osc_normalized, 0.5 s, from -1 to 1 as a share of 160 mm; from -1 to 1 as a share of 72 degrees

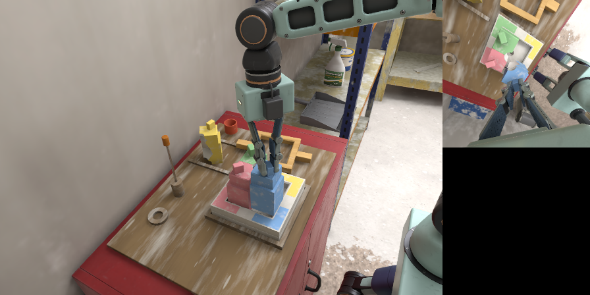R 397 61 207, -10 9 -99, -71 -71 0, 13. Base. Camera 201 521 669, 43 -64 -64, -86 -50 -9

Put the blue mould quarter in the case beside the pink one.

[0.028, -0.023, -0.040, -0.001, -0.001, 0.004, 1.00, 0.000, 0.000, 0.000]
